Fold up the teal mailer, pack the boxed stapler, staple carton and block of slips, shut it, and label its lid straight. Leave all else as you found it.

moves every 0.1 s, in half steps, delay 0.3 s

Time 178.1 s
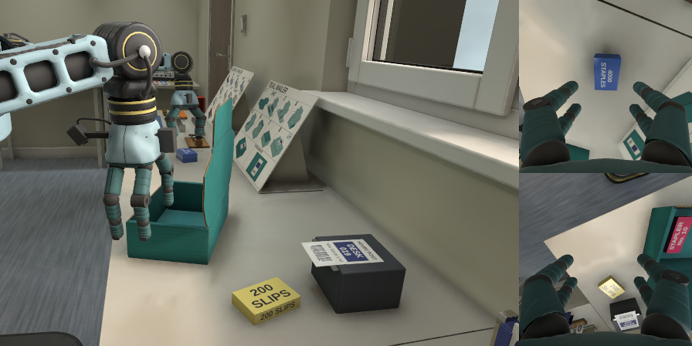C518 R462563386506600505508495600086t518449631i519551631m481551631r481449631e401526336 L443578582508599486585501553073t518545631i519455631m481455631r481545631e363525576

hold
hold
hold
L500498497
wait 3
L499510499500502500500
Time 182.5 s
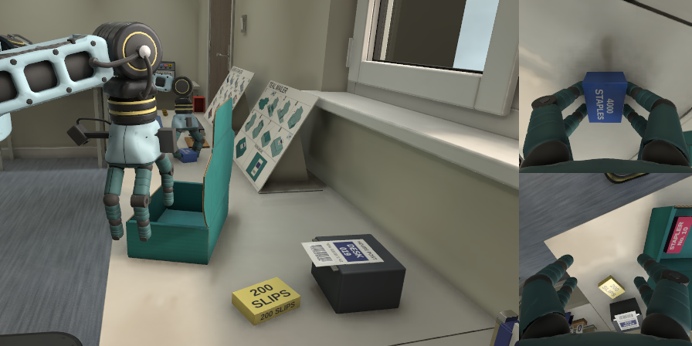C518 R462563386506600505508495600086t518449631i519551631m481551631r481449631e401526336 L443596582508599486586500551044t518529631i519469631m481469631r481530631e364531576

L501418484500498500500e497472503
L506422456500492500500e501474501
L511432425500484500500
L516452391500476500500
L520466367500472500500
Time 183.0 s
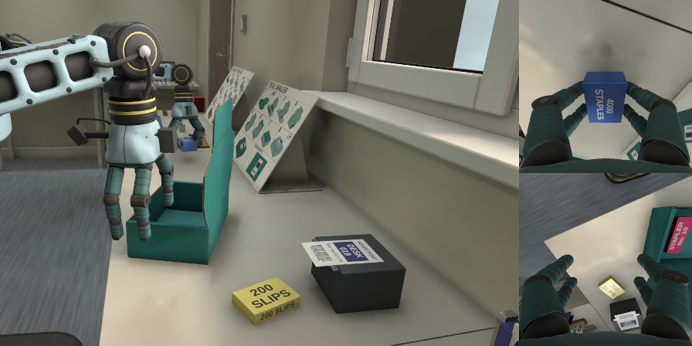C518 R462563386506600505508495600086t518449631i519551631m481551631r481449631e401526336 L443585581508599487586500551044t518529631i519469631m481469631r481530631e363528576

L521478351500468500500
L523482347497468500500
L523482347497468500500
L523482347497468500500e565498473
L523482347499466499500e570494468
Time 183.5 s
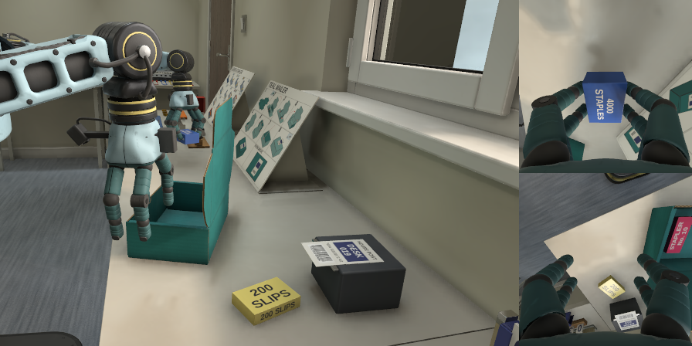C518 R462563386506600505508495600086t518449631i519551631m481551631r481449631e401527336 L447575560510599489577499564044t518529631i519469631m481469631r481530631e365525576

L521482345499466499500e580494457
L521482345499466499500e587494447
L523482347500468500500e592492436
L521482348500468500500
L523484350499468499500
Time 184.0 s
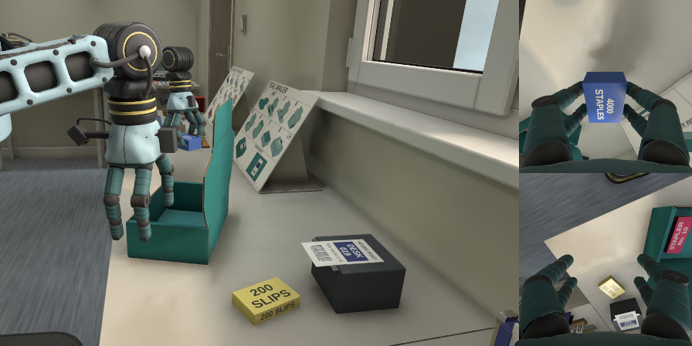C518 R462563385506600504508495600086t518449631i519551631m481551631r481449631e401527336 L452572529513599491560499580044t518529631i519469631m481469631r481530631e378525570

L521490348497466500500
L521498348497466500500
L521508348499466499500e577496388
L523516350499468499500e566500380
L520522355499468499500e557500374
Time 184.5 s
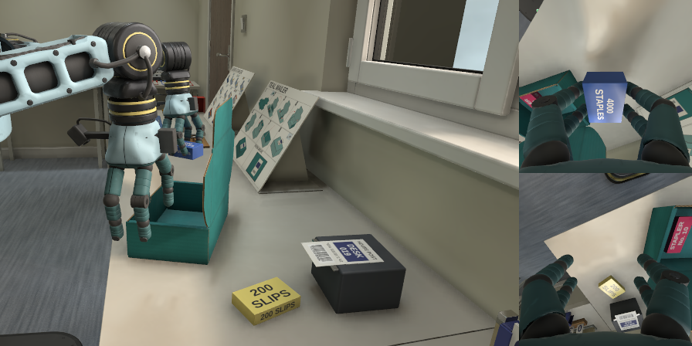C518 R462563385506600505508495600086t518449631i519551631m481551631r481449631e401527336 L457569497514599495539499592044t518529631i519469631m481469631r481530631e397523555

L519522365499470499500
L513520391499476499500
L510514421500482497500
L506508456
hold
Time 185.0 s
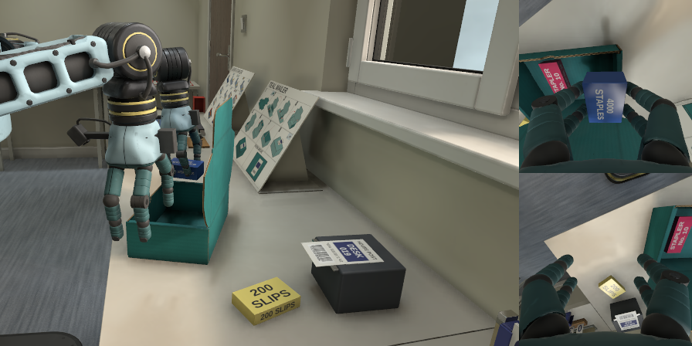C518 R462563385506600505508495600086t518449631i519551631m481551631r481449631e401526336 L462572466514599498517500599044t518529631i519469631m481469631r481530631e410523530

L500500497
hold
L497498503499500499500
hold
hold
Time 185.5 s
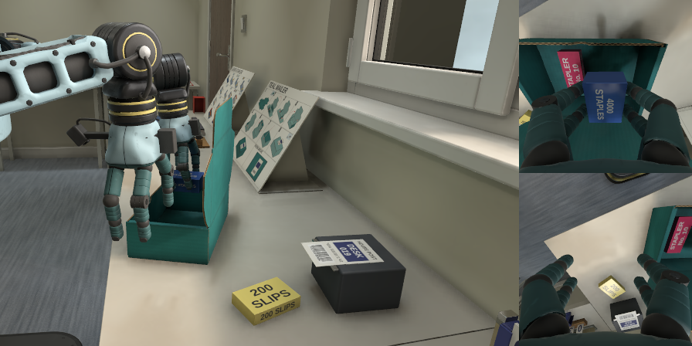C518 R462563385506600505508495600086t518449631i519551631m481551631r481449631e401526336 L464574456515599499509499600044t518529631i519469631m481469631r481530631e413524520

L499498501
hold
L499500501
L499512501
L499528501
L499552501
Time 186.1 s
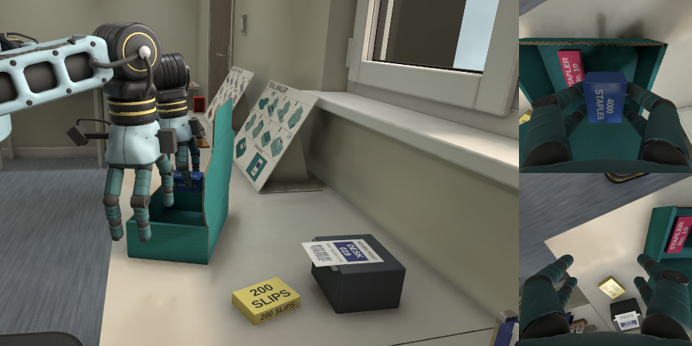C518 R462563385506600505508495600086t518449631i519551631m481551631r481449631e401526336 L464574456516599499509500600044t518529631i519469631m481469631r481530631e412524520

L496570501
L496580501
L496578501
L497564503
L496548501
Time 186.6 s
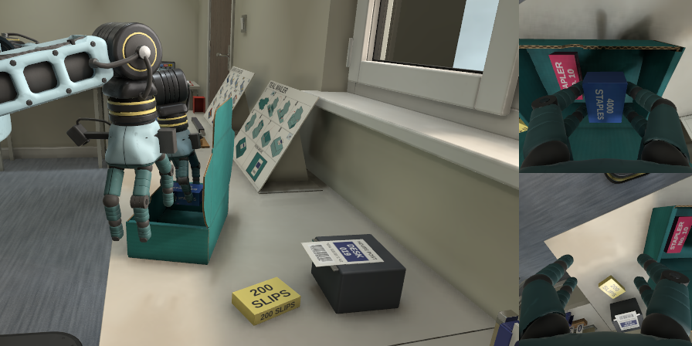C518 R462563385506600505508495600086t518449631i519551631m481551631r481449631e401526336 L464583456516599499509500600044t518529631i519469631m481469631r481530631e412527520

L499532501
L497522500e501504493
L499510501
hold
hold
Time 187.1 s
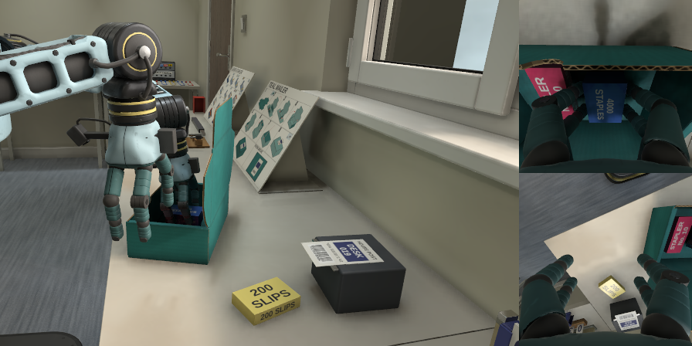C518 R462563385506600505508495600086t518449631i519551631m481551631r481449631e401526336 L464595456516599499509500600044t518529631i519469631m481469631r481530631e412534519

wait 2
Lt500492499i500513498m500512498r500488498
Lt500497499i500504499m500504499r500496499
Lt500501500i500499500m500499500r500501500
Lt500503500i500497500m500497500r500503500
Lt500505500i500495500m500495500r500505500
Lt500508500i500493500m500493500r500507500
Lt500506500i500496500m500495500r500505500
Lt500503500m500498500
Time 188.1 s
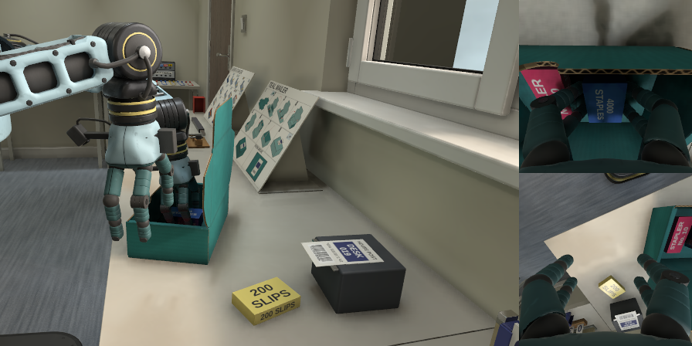C518 R462563385506600505508495600086t518449631i519551631m481551631r481449631e401527336 L464596456516599499509500600048t518531631i519467631m481467631r481532631e412533519

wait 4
L497500503
hold
hold
hold
R511504494500494497500 L497484503
R528512485500486497500 L497464503
R556524471500474494500 L497434503
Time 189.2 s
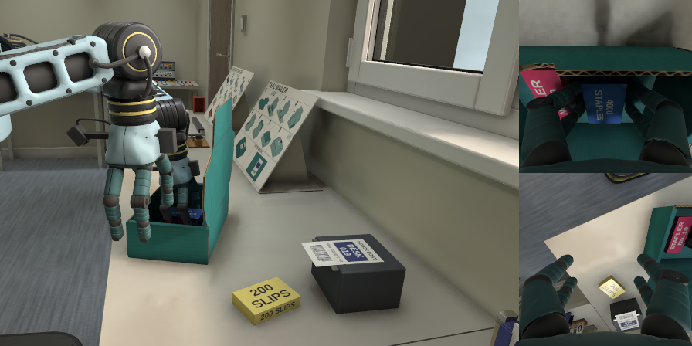C518 R462563385506600505508495600086t518449631i519551631m481551631r481449631e401527336 L464596456516599499509500600060t518538631i519462631m481462631r481538631e412533520

R580536460500462492500 L497412506
R598542464498454487500 L496400521497500500500
R611540477498448484500 L491404544496500501500
R617534505498446484500 L487420579493500502500
R621528530498446484500 L482436611490500502500e468478605
